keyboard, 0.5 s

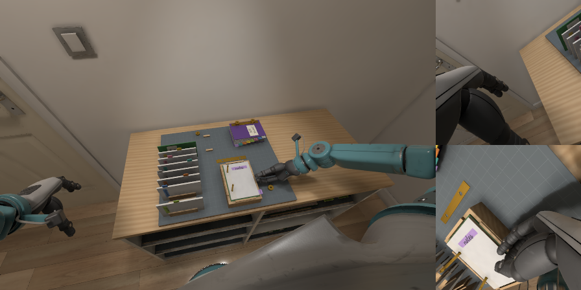R 154 576 325, -98 11 -18, 9 99 10, 7, tips 15 36 124, 25 58 125, 6 58 125. L -357 427 154, 0 100 0, 39 0 -92, 96, tips 15 12 123, 21 -106 124, 4 -106 125. Base. Head -23 50. Camera 663, 0 77 64, 100 0 0

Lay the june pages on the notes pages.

R> a9 r52 w4 k3 q5 l6
